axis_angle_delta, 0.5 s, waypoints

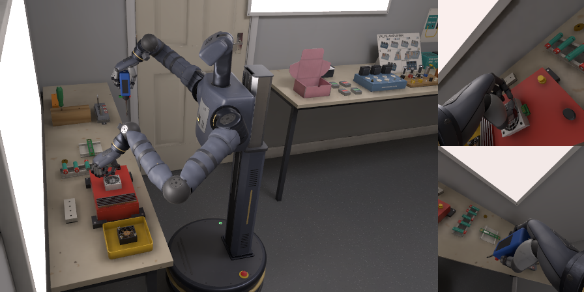R 421 -225 322, 4 -3 -100, 99 -10 5, 35, tips 17 17 124, 22 67 126, 3 67 126, -12 54 120, -28 60 109. L 545 137 97, 1 4 -100, -100 -7 -2, 0, tips 17 -34 106, 19 -53 108, 6 -44 68, -10 -41 61, -21 -40 55. Camera 575 1500 1041, -29 -81 -51, -95 30 7

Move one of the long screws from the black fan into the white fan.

right position: 0.0 0.0 0.1; rotation: -0.11 0.23 0.97 0.1; gripper: 2.0; thumb: 0.1 4.1 -1.4; index: -0.2 -2.5 -0.9; middle: 0.2 -1.6 -0.6; ring: 0.0 -0.1 -0.1
left position: 0.0 0.0 0.0; gripper: 1.0; thumb: 0.0 0.5 0.0; index: -0.1 -1.1 0.0; middle: 0.0 0.0 0.4; ring: 0.0 0.0 0.2; little: 0.0 0.1 0.2
